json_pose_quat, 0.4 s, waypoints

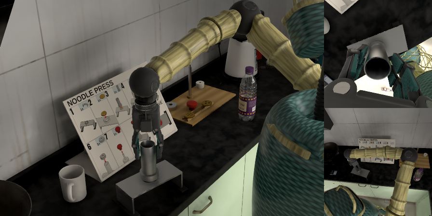R 460 259 980, 0 0 -100, -58 -81 0, 55. Base. Camera -529 912 1770, 71 -51 -48, -60 -80 -3
{"arm": {"position": [0.460, 0.259, 0.980], "rotation": [0.002, 0.952, -0.307, 0.003], "gripper": 0.055}, "base": [0.000, 0.000, 0.000]}

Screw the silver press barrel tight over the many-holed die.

{"arm": {"position": [0.461, 0.260, 0.980], "rotation": [0.002, 1.000, 0.004, 0.000], "gripper": 0.015}}
